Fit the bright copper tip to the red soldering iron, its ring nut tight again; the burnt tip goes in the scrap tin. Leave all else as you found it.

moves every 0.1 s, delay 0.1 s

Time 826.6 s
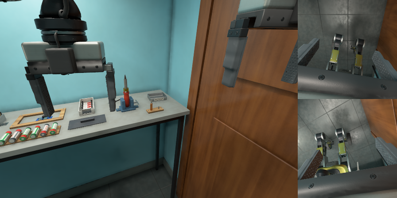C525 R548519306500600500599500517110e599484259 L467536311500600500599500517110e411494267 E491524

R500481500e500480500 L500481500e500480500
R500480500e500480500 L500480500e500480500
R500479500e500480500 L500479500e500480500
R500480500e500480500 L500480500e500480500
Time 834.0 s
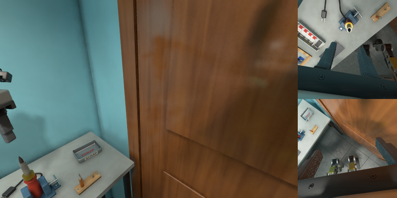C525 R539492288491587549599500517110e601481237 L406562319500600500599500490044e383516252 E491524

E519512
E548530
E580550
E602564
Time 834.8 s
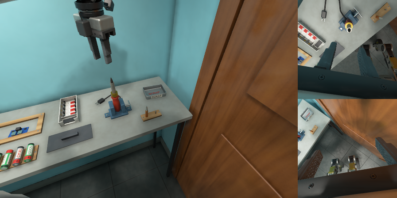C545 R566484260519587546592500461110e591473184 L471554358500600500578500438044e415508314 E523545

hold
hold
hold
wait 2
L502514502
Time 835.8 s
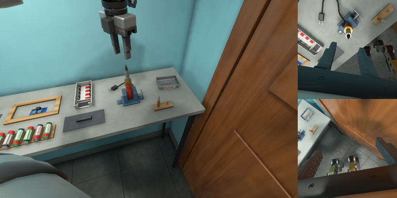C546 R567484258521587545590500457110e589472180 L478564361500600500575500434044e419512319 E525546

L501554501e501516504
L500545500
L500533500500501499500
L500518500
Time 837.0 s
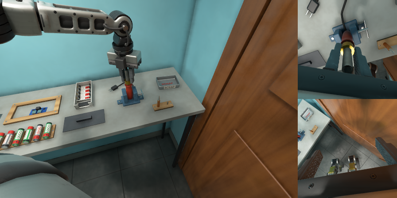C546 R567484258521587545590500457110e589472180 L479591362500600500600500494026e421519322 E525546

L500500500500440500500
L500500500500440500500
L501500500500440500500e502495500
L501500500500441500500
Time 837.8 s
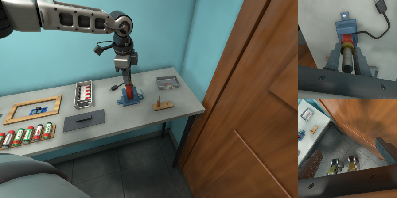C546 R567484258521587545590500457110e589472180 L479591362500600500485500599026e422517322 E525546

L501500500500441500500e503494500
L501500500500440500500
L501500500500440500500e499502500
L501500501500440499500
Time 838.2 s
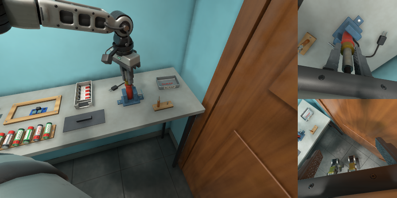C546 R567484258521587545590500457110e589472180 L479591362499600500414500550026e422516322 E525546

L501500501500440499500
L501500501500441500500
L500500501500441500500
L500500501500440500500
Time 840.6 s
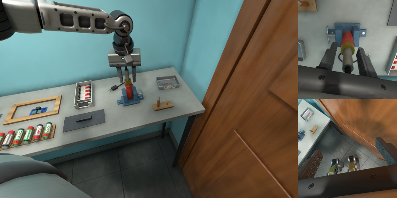C546 R567484258521587545590500457110e589472180 L479591362500600500400500504040e422519322 E525546

L500500500500561500500
L499500500500560500500e499502500
L500500500500560500500
L501500500500560500500
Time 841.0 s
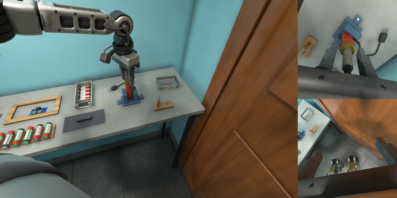C546 R567484258521587545590500457110e589472180 L479591362499600500450500587040e421520322 E525546

L500500500499560500500
L499500500499560500500e500500500
L500500500500560500500
L501500500500560499500
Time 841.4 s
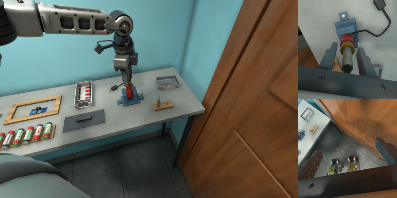C546 R567484258521587545590500457110e589472180 L479591362500600500537500593040e421521322 E525546

L500500500500560500500
L499500501500560500500
L500500500500561500500e500500500
L500500500500561500500
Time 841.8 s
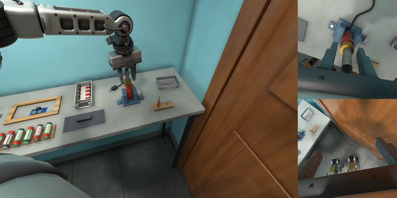C546 R567484258521587545590500457110e589472180 L479591362500600500596500529040e420523322 E525546

L501500500500552500460
L500501500500510500500
L500500500500465500500
L500500500500444500500e501496500
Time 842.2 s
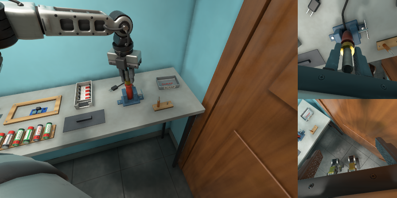C546 R567484258521587545590500457110e589472180 L479591362500600500599500489027e420523322 E525546

L500500500500440500500
L500500500500440500500
L501500500500439500500e501498500
L501500500500439500500
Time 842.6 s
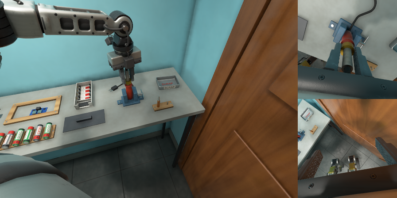C546 R567484258521587545590500457110e589472180 L479591362500600500571500570026e421522322 E525546

L501500500500440500500
L501500500500440500500e500495499
L501500500500440500500
L501500500500440500500
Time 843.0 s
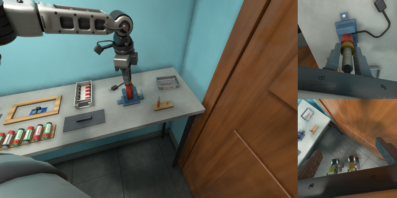C546 R567484258521587545590500457110e589472180 L479591362500600500500500600026e421521322 E525546

L501500500500440500500
L501500500500439500500e502495500
L501500500501439500500
L501500501501440500500
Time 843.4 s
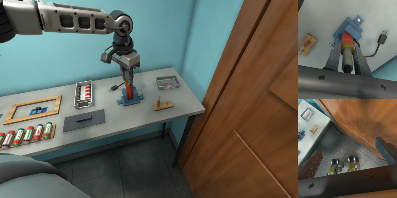C546 R567484258521587545590500457110e589472180 L479591362500600499422500562026e421520322 E525546

L501500501500440500500
L500500501500440500500e500496499
L500500501500440500500
L500500501500440500500
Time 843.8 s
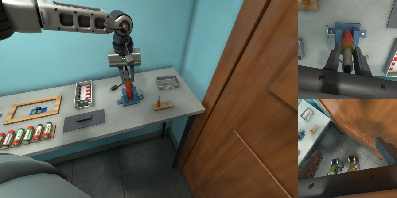C546 R567484258521587545590500457110e589472180 L479591362500600500406500467026e422518322 E525546

L500500501500439500500
L500500501500439500500e502495500
L500500500500440500500
L500500500500440500500
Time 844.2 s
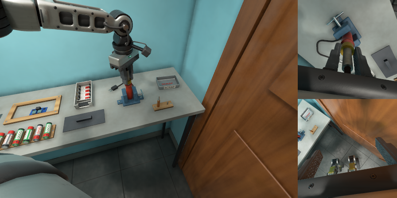C546 R567484258521587545590500457110e589472180 L479591362500600500468500405026e422516322 E525546

L500500500500444500500
L500500500500464500500
hold
hold
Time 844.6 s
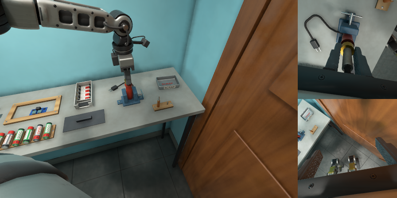C546 R567484258521587545590500457110e589472180 L479591362500600500532500405026e422516322 E525546

hold
L500500500500525500514e503498501
L500500500500550500500
L500500500500559500500
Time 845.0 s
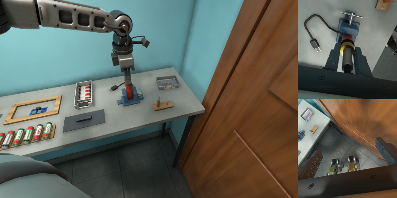C546 R567484258521587545590500457110e589472180 L479591362500600500518500402040e422516322 E525546

L500500500500560500500
L500500500501560500500
L500500500500560500500e499502500
L500500500500560500500
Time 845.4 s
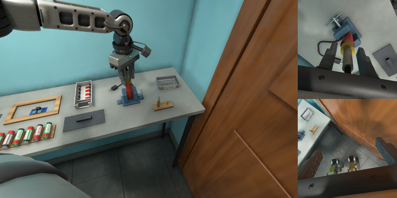C546 R567484258521587545590500457110e589472180 L479591362500600500427500432040e422518322 E525546

L500500500500561500500
L499500500500561500500
L500500500500560500500e500501500
L500500500500560500500
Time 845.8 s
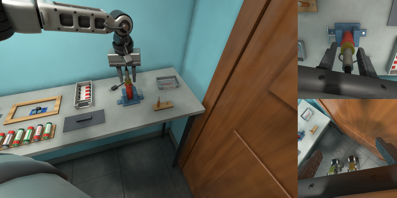C546 R567484258521587545590500457110e589472180 L479591362500600500400500504040e421519322 E525546

L500500500500560500500
L500500500500560500500
L500500500500560500500e500500500
L500500500500560500500
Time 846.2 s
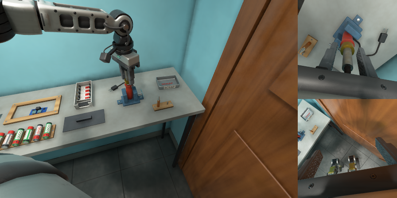C546 R567484258521587545590500457110e589472180 L479591362500600500450500587040e421520322 E525546

L500500500500560500500
L500500500500560500500
L500500500500561500500
L500500500500561500500e500500500
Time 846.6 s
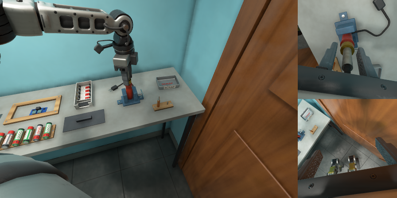C546 R567484258521587545590500457110e589472180 L479591362500600500537500593040e420522322 E525546

L500500500500560500500
L500500500500560500500
L500500500499560500500
L500500500499560500500
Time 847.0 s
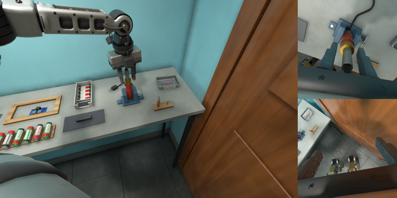C546 R567484258521587545590500457110e589472180 L479591362500600500596500528040e420522322 E525546

L500500500500552500460e500500500
L500500500500510500500
L500500500500466500500
L500500500500444500500
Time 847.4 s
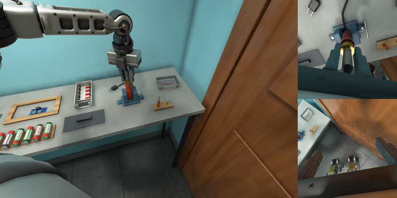C546 R567484258521587545590500457110e589472180 L479591362500600500599500489026e420523322 E525546

L500500500500440500500e501496500
L500500500500440500500
L501500500500439500500
L501500500500439500500
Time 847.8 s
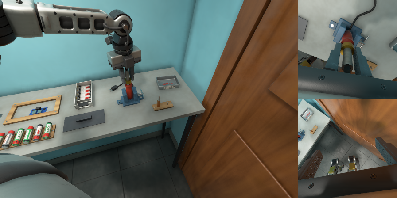C546 R567484258521587545590500457110e589472180 L479591362500600500579500562026e420522322 E525546

L501500500500440500500e502495500
L501500500500440500500
L501500500500440500500
L501500500500440500500
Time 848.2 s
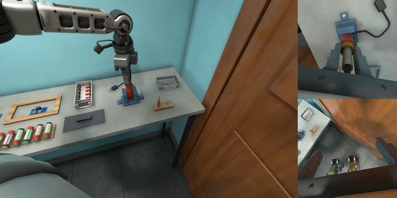C546 R567484258521587545590500457110e589472180 L479591362500600500489500599026e421520322 E525546

L501500500500440500500
L501500500500439500500e500495499
L501500500500439500500
L501500501500440500500
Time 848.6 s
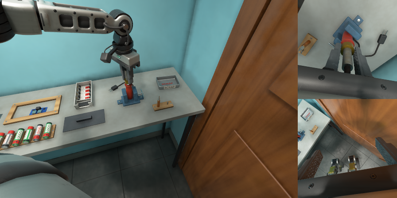C546 R567484258521587545590500457110e589472180 L479591362500600500415500553026e421519322 E525546

L501500501500440500500
L501500501500440500500e502496500
L500500501500440500500
L500500501500439500500
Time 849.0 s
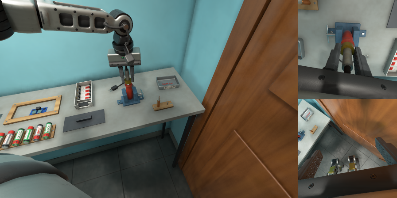C546 R567484258521587545590500457110e589472180 L479591362500600499406500467026e422518322 E525546

L500500501500439500500e502495500
L500500501500440500500
L500500500500440500500
L500500500500440500500
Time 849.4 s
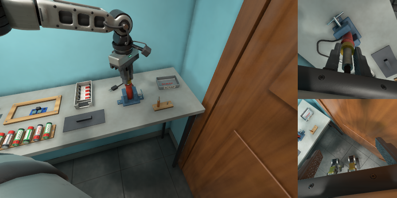C546 R567484258521587545590500457110e589472180 L479591362500600500457500410026e422517322 E525546

L500500500500444500500e503494500
L500500500500464500500
hold
L500500500500498500500
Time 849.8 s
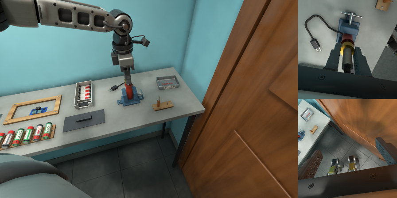C546 R567484258521587545590500457110e589472180 L479590362500600500530500405026e422515321 E525546

hold
L500500500500504500514
L500500500500525500500
L500500500500547500500
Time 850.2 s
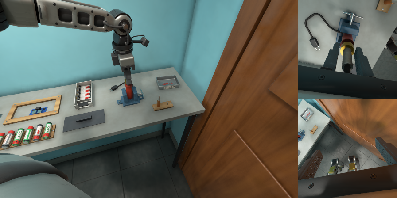C546 R567484258521587545590500457110e589472180 L479590362500600500530500405041e422515321 E525546

L500500500500558500500
L500500501500560500500
L500500500500560501500e499503500
L500500500500560500500
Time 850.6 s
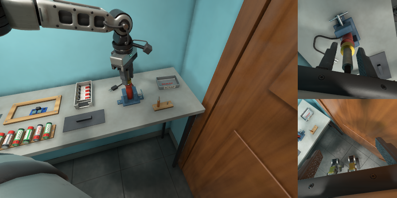C546 R567484258521587545590500457110e589472180 L479590362500600500453500412040e422517322 E525546

L500500500500561500500
L499501500500560500500e500500500
L500500500500560500500
L501499500500560500500
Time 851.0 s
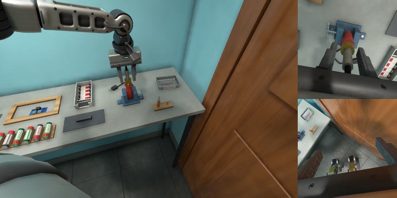C546 R567484258521587545590500457110e589472180 L479591362500600500400500492040e422518322 E525546

L500500500500560500500
L500500500500560499500
L500500500500561500500e499502500
L500500500500561500500
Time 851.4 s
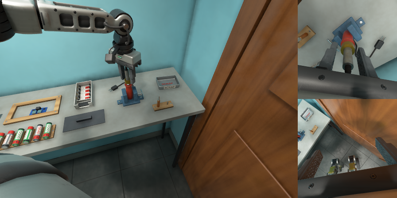C546 R567484258521587545590500457110e589472180 L479590362500600500432500573040e421520322 E525546

L500500500500560500500
L499501500500560500500
L500500500500560500500e500500500
L500500500500560500500
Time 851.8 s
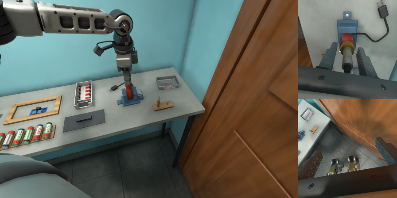C546 R567484258521587545590500457110e589472180 L479591362500600500516500599040e421521322 E525546

L501500500500560500500
L500501500500560500500
L500500501500560500500e500501500
L499500500500560500500
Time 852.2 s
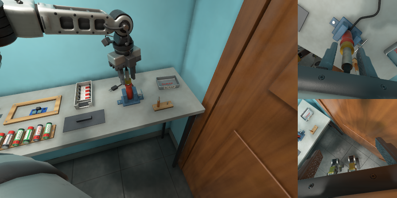C546 R567484258521587545590500457110e589472180 L479591362500600500587500549040e420522322 E525546

L500499500500561500500
L500500499499552500460
L500500500500510500500e501497500
L500500500500466500500
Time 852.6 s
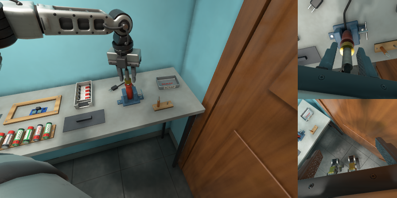C546 R567484258521587545590500457110e589472180 L479590362500600500597500477029e420523322 E525546

L500500500500444500500
L500500500500440500500
L500500500500440500500
L500500500500439500500e501496500
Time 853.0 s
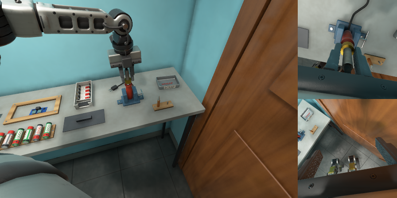C546 R567483258521587545590500457110e589472180 L479590362500600500585500553026e420522322 E525546

L500500500500439500500
L500500500500440500500
L500500500500440500500
L501500500500440500500e502495500
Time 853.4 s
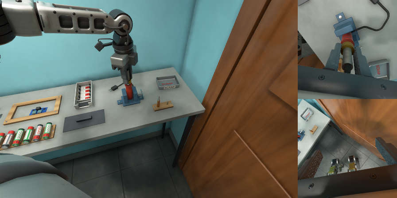C546 R567484258521587545590500457110e589472180 L479590362500600500522500597026e420521322 E525546

L501500500500440500500
L500500500500439500500
L500500500500439500500
L500500500500440500500e501497500
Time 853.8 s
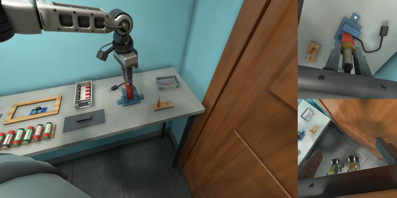C546 R567484258521587545590500457110e589472180 L479590362500600500437500578026e421520322 E525546

L500500500500440500500
L501500500500440500500
L501500500500440500500e502495500
L500500500500440500500
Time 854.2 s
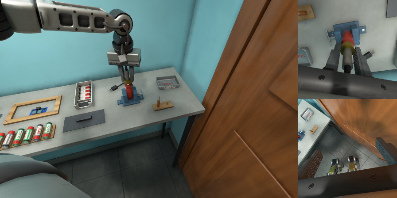C546 R567484258521587545590500457110e589472180 L479590362500600500401500489026e421518322 E525546

L500500500500439500500
L500500500500439500500
L500500500500440500500e502496500
L500500500500440500500
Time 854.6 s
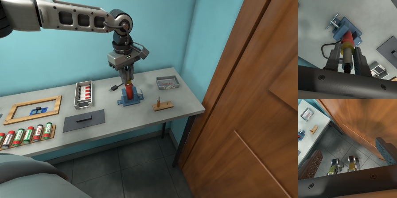C546 R567484258521587545590500457110e589472180 L479590362500600500447500415026e422517322 E525546

L500500500500440500500
L500500500500444500500e503494500
L500500500500464500500
hold
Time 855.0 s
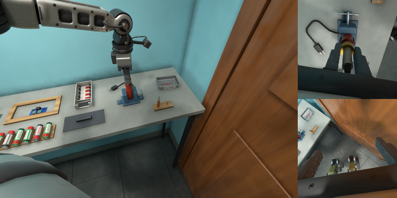C546 R567484258521587545590500457110e589472180 L479590362500600500521500402026e422515321 E525546

L500500500500498500500
hold
L500500500500504500514
L500500500500525500500
